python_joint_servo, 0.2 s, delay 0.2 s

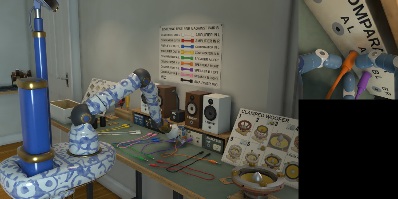R joints 12 57 18 100 12 -34 36, 735 13 32, 84 0 -55, 27 -87 41, 23, tips 0 -19 132, 17 10 132, -17 11 133. Torso joints 525. Base. Camera -592 -1249 642, 63 75 -20, 77 -64 0
arm.servo_j([0.218, 0.993, 0.320, 1.752, 0.210, -0.590, 0.635])
arm.gripper.move(0.023)
arm.move_thumb(0.000, -0.019, 0.132)
arm.move_index(0.017, 0.010, 0.132)
arm.move_middle(-0.017, 0.011, 0.133)
torso.move(0.525)
base.move(0.000, 0.000, 0.000)

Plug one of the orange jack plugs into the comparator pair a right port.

arm.servo_j([0.176, 0.931, 0.301, 1.801, 0.309, -0.583, 0.621])
arm.gripper.move(0.024)
arm.move_thumb(0.000, -0.020, 0.133)
arm.move_index(0.016, 0.010, 0.132)
arm.move_middle(-0.018, 0.012, 0.133)
